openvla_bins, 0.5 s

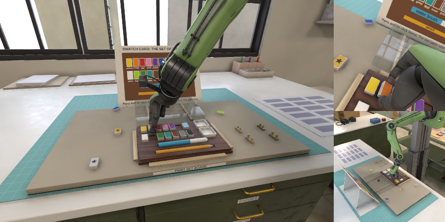R -49 47 549, -22 92 33, -19 -37 91, 16, tips 16 24 124, 16 65 125, 7 45 63, -11 43 56. Camera 337, 1 -90 -44

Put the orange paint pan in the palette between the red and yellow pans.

128 128 128 128 128 128 57 128 124 128 128 132 128 128 128 128 128 128 128
